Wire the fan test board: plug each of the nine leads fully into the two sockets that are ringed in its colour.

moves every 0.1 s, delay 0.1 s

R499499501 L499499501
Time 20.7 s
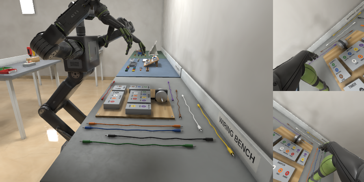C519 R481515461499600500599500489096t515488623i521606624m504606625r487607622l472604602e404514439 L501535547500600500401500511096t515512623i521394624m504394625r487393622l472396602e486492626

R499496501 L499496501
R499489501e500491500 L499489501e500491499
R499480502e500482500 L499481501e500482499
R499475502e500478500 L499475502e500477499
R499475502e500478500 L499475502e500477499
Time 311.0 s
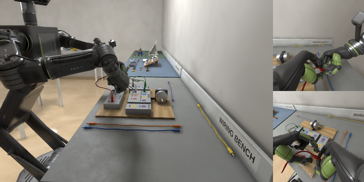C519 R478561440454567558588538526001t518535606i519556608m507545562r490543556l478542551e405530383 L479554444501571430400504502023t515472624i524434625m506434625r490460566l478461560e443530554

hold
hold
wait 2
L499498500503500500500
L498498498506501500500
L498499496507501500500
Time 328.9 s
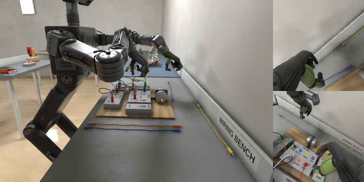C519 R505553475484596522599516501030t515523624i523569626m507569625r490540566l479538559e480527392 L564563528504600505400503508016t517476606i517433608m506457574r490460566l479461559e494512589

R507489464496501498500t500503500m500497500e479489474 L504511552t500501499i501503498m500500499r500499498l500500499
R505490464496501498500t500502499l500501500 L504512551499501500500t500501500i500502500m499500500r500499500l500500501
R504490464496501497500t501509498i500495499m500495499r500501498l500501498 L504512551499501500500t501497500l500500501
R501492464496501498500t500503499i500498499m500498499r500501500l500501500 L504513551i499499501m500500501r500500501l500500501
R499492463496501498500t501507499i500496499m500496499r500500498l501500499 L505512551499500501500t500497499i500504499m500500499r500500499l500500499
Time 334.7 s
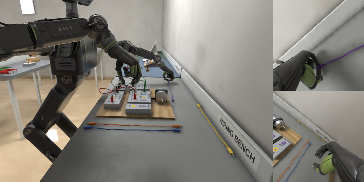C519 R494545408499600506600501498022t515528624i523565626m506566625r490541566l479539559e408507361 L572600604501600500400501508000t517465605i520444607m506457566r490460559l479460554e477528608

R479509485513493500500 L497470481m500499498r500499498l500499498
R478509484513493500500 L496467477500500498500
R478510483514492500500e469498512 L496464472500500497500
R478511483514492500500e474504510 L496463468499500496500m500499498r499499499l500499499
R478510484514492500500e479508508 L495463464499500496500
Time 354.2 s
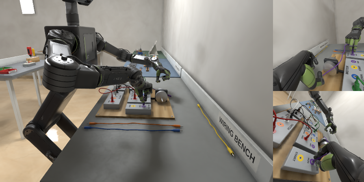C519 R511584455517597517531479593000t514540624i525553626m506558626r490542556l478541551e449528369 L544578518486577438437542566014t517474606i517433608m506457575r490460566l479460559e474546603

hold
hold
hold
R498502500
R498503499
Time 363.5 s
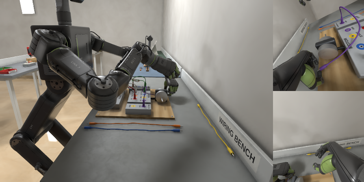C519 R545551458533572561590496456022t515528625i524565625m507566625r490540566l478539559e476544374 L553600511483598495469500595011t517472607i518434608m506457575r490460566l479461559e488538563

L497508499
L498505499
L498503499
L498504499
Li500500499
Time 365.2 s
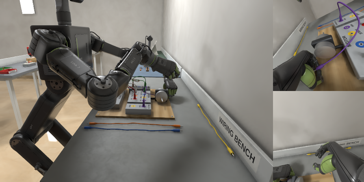C519 R545551458533572561590496456022t515528625i524565625m507566625r490540566l478539559e476544374 L551604510484599494469501595004t518469606i519444608m506457575r490460566l479461559e487541563

Lt501489496i501507495
L498499500m500500497r500500497l501500497
L498494500i502508497m500500497r500500497
L498487500500499501500t500493498i501507497m500500497r500500497l501499497
L499479499500499501500t500497499i501505498m500500497r500500497
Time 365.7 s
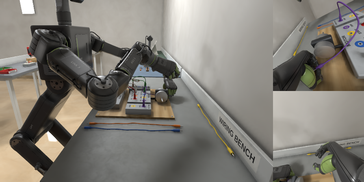C519 R545551459533572561590496456022t515528625i524565625m507566625r490540566l478539559e476544374 L551603510483598495469500595000t518465605i519444607m506457571r490460562l479461556e487540563

L498470499500497504500t500498499i500504498m500500497r500500497l500500498e504484504
L498462499500494507500m500500497r500499497l500500498
L498456498500492510500m500500497l500500498
L497453496500490512500m500500497l500499498
R498498502 L496451496501489514500
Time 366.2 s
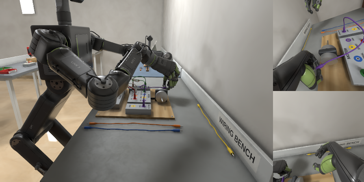C519 R545551459533572561590496456022t515528625i524565625m507566625r490540566l478539559e476544374 L550587510474596493462497592000t517465606i519443607m506457566r490460558l479460553e488532566

R497495506 L494451495500489514500i501504498m500499498r499499499l500499499
R494488516 L492451493500489514500e506477498
R490482525 L490453492500489514500e506477498
R487479534501500500500e520491529 L487456489500489514500m500499500r500499499l500499500
R486479541e522489537 L482462486500489514500
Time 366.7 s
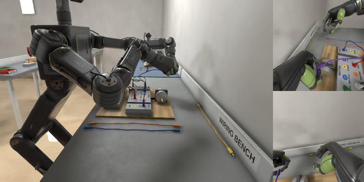C519 R544548463533572561590496456022t515528625i524565625m507566625r490540566l478539559e480543380 L547563507455588487447485583001t517465606i519443607m506456563r490459557l478459551e491521566

R485482544e520490541 L478477481500489514500
R484488543500501500500e516493541 L475495479500489514500t501496499i501505498r500499499
R483501538 L476514479500490513500t501495498i501506497
R482512530 L480526483500490512500t501497499i501504498
R485520516 L487526488500492509500i500504498
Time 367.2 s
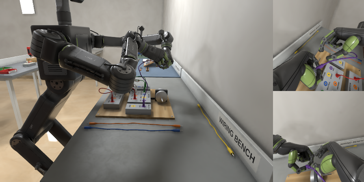C519 R535540488534571561589496455022t515528625i524565625m507566625r490540566l478539559e489540400 L535552497436573474436469570001t517465606i519443608m506455563r490457556l478458551e489519569

R488523503 L492518492500495506500
R491521495 L496509495
R494516491e494508489
R496511492
R497507494
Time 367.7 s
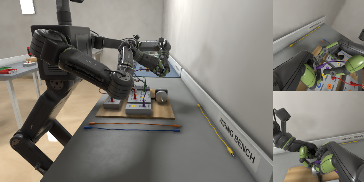C519 R530551490534571562589496455022t515528625i524565625m507566625r490540566l478539559e486546401 L531561493432566469434462565002t518466606i519443608m506455563r490457556l478458551e488523570

hold
hold
R499499499
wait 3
R499499498
hold
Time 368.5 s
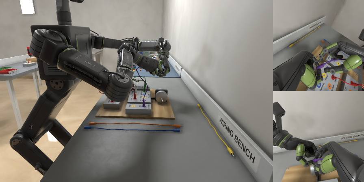C519 R529553489534571562589496455022t515528625i524565625m507566625r490540566l478539559e486547399 L531561493432566469434462565002t518466606i519443608m506455563r490457556l478458551e488523570

hold
hold
R498500500500501499500
R498501501500502497500
R497501502501502496500
R497501502501502497500
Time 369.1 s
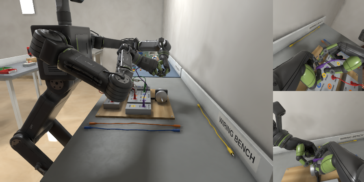C519 R529554489537570561588494454022t515528625i524565625m507566625r490540566l478539559e485548400 L531561493432566469434462565002t518466606i519443608m506455563r490457556l478458551e488523570

R498500501
R499499500
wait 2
Rt500506500i500495500m500495500
hold
Rt500506500i500494500m500495500
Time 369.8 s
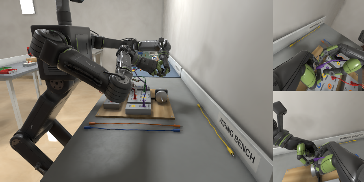C519 R529554490539569561588493452020t515529625i524565626m507565625r490540566l478539559e485549401 L531561493432566469434462565002t518466606i519443608m506455563r490457556l478458551e488523570

Rt500506500i500494500m500495500
Rt500506500i500494500m500495500
Rt500506500i500494500m500495500
Rt500503499i499498499m500499499
Rt501509497i499496498m499497498r500500499
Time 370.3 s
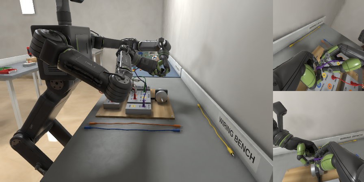C519 R529554490539569561588493452005t515537626i524557626m507558626r490540566l478539559e485549401 L531561493432566469434462565002t518466606i519443608m506455563r490457556l478458551e488523570

Rt501516494i498493497m499494497r500500497l501500497
Rt502519492i498491496m499491496
Ri498490496r500500497
Rt502517493m500491496r500500497l501501498
Rr500500497l501501498
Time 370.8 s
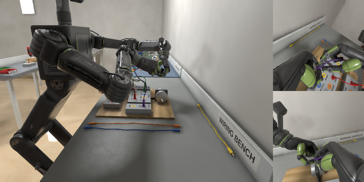C519 R529554490539569561588493452001t515540624i524556625m506557625r490540563l479539557e485549401 L531561493432566469434462565002t518466606i519443608m506455563r490457556l478458551e488523570

Rr500500497l500501498
hold
Rr500501497l500500498 Lt500498499i501502499
Lt500500499i500501500
Rl500501498 Lt500502500i500498500
Lt500505501i499496500
Ri497490497r499501499l500501499 Lt500510501i499489499m500501503r500501502l500501501
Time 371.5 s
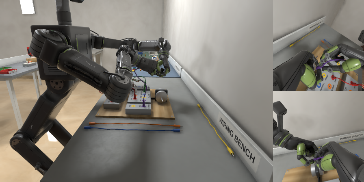C519 R529554490539569561588493452001t515540624i525556625m506556625r491541558l479541552e485549401 L531561493432566469434462565003t518467606i519442608m506455563r490457556l478458551e488523570

Lt499507501m500501506r500503503l500500503
Lt499503500i499494500m500502507r500502506l500501504
Rr500501499l500500499 Lm500501507r500501504
L499498500m500500505l501502504
L500498501r500500502
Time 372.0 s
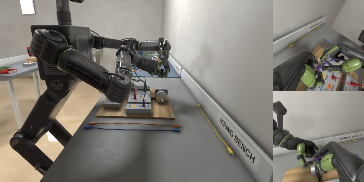C519 R529554490539569561588493452001t515540624i524556626m506556625r490542557l478542551e485549401 L531561493432566469434462565015t517474607i517432608m506457571r490460561l478459555e488523570

L503496502r500500502l501501503
L506494503m500500501r500500502
R497500497497499500500 L507493504r500500502l500500502
R495502495493498501500 L507494505r500500502
R492504493490496503500 L509494506r500500502
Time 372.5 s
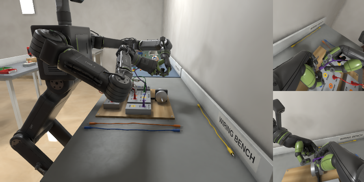C519 R529554490538570560588492453001t515540624i524556626m506556625r490542556l478542551e485549401 L534559495432566469434462565015t517474607i517432608m506457574r490460564l479461559e489523569

R489505492487495504500 L511494507500499499500
R487505490484494504500e506486498 L513495509500498496500
R487504490484494504500i497489495r500501500e507484499 L516498511500498494500
R487505490484494504500 L519502513500498492500
R487506491484494504500 L520507513500497490500
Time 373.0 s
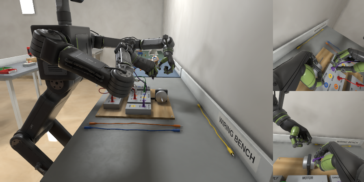C519 R523558485529586543592487464001t515539624i524556626m506556625r490542556l478542551e488543400 L541557500436569467431465563015t517474607i517432608m506457574r490460566l478461560e490521568

R487505491484494504500 L520511513500497490500
R487506491484494505500e506485503 L519514512500497490500
R488507492484494505500e508479502 L517517511499496490500
R489509492484494504500e508476504 L516519511499496490500
R490511493484494504500e508475505 L515520510500497490500
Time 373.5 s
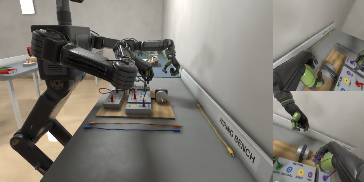C519 R516563479517597518597486479001t515539624i524556625m506556625r490543556l478542551e491535401 L553565507451579463422479559015t517474607i517432608m506457574r490460566l478461560e489524568

R492512494484494504500e507476508 L515519510500497490500
R493514496486495504500e506479509 L515519510500496490500
R495517497489496503500e504487508 L515517509500496490500
R497519497493497502500 L512514508500497492500e499506499
R498519499 L508509505499498494500
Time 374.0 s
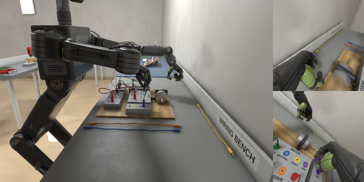C519 R512571476510599492599489493001t515539624i524556625m506556625r490543556l478542551e494524405 L563576513469586460416495554015t517474607i517432608m506457574r490460566l478461560e487530569

R498517499 L505504502
R498512499500500500500
R499506499 L499499499501500499500
R499502500500500500500
L498499499500500500500
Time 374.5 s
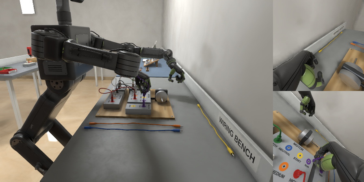C519 R512579476509599490599490494001t515539624i524556625m506556625r490543556l478542551e494528406 L566579514474588459415500553015t517474607i517432608m506457574r490460566l478461560e487531569

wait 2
L499498499
hold
R499500499
R499501500
R500504501501500501500
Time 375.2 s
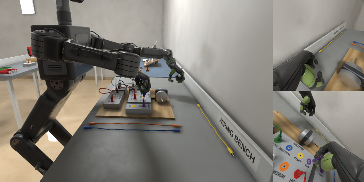C519 R512579476509599489599490494001t515539624i524556625m506556625r490543556l478542551e494528406 L566579514474588459415500553015t517474607i517432608m506457574r490460566l478461560e487531569

R500505502
R500505500501500501500
R499505500
R499505499
R499504499
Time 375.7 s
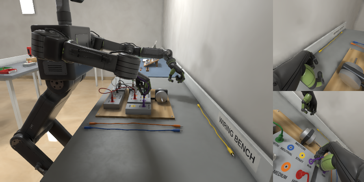C519 R512582477508599491599492494001t515539624i524556625m506556625r490543556l478542551e493530406 L566579514474588459415500553015t517474607i517432608m506457574r490460566l478461560e487531569

R499503499
R499503498
hold
hold
hold
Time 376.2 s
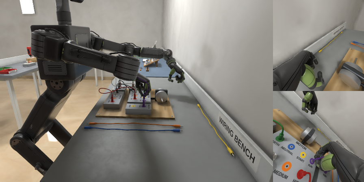C519 R512584477508599491599491494001t515539624i524556625m506556625r490543556l478542551e493531406 L566579514474588459415500553015t517474607i517432608m506457574r490460566l478461560e487531569

R499502499
R498504499500500501500
R498506498
R498507498
R497508498499500501500t502516494
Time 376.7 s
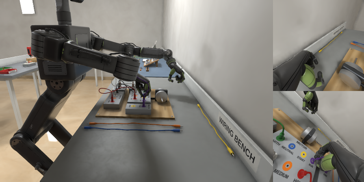C519 R512585477507599491600492494001t515539624i524555625m506556625r490543556l478542551e493531406 L566579514474588459415500553015t517474607i517432608m506457574r490460566l478461560e487531569

R497510498
R498511498
R498510497
hold
hold
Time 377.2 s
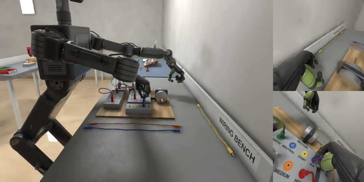C519 R512587477508599491600492495001t515539624i524555625m506556624r490543556l478542551e493532406 L566579514474588459415500553015t517474607i517432608m506457574r490460566l478461560e487531569

Rt501508497i499495498m500496498 L499494499
Rt500499500i500499500m500499500 L499489499
R498506497t500498500i500502500m500502500 L499482499
R498504498t500496500i500504500m500504500 L499477499
R498500499t500491500i499508499m500510500r500499502l500499501 L499479499
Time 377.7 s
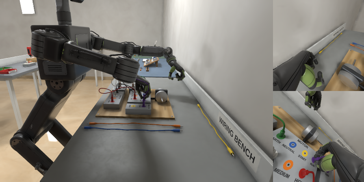C519 R512588477507599490600493495005t514537624i525558625m506557624r490543556l478542551e492533406 L566574514474588459415500553015t517474607i517432608m506457574r490460566l478461560e487530570

R498497499t500491500i500508500m500510501r500500504l501497503 L498486499
R499496500i499507500m500505501r500499504l501498505 L498492499
R500496500i500502500r500497504
R500494500r500498504l500500502
R500491500t501500500r500499505l500501503e502493501
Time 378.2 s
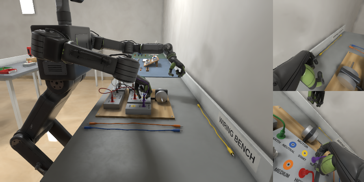C519 R512587477506599490600493494023t514528624i524567625m506566625r490541561l479539556e492533406 L566569514474588459415500553015t517474607i517432608m506457574r490460566l478461560e487527570

R498484500i500499500e503489501
R495476499l500500503e503487501
R494466499e504483500
R493460500e505474502 L499498499
R492457500500500501500e505457505
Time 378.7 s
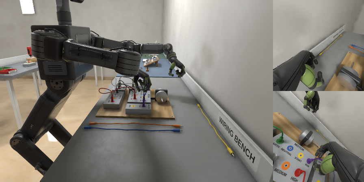C519 R510574477507599490600493495022t515528624i524565625m506565625r490540566l478539559e494526406 L566569514474588459415500553015t517474607i517432608m506457574r490460566l478461560e487527570

R492455500e504444504 Le501497499
R492455500e499439504
R493457500500500500500e494441502
R499460500l500500498e492451500
R504465499500500498500l500500495e494470497
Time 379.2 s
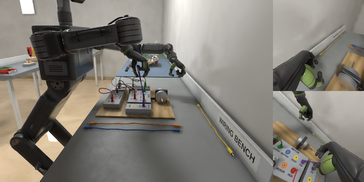C519 R508554477506599490600494494022t515528624i524565625m506565625r490541567l479539565e495499408 L566570514474588459415499553015t517474607i517432608m506457574r490460566l478461560e487526571

R508479499500500498500l501499495e497488497
R510492499l501500497e499497499
R508501499l500500498
hold
hold
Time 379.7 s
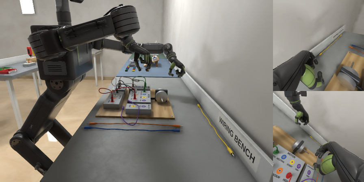C519 R512547477507599491600492494022t515528624i524565625m506565625r490540566l479539560e493491406 L566569515474588459415500553015t517474607i517432608m506457574r490460566l478461560e487526571

hold
hold
hold
hold
R499500500
hold
